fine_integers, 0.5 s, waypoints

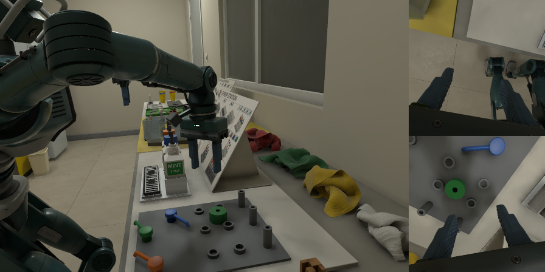R 464 -296 144, 1 -1 -100, -57 82 -1, 56. L 344 286 252, 1 0 -100, -18 -98 0, 65. Base. Camera 241 -903 392, 33 91 -26, 93 -36 -5
46372,-29602,14417,-9285,29964,-181,5550,34380,28623,25220,31266,-2768,103,6511,0,0,0

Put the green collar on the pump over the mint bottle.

46887,-34317,7380,-15742,27216,-206,5550,34381,28638,25207,31271,-2771,88,6511,1,2,1
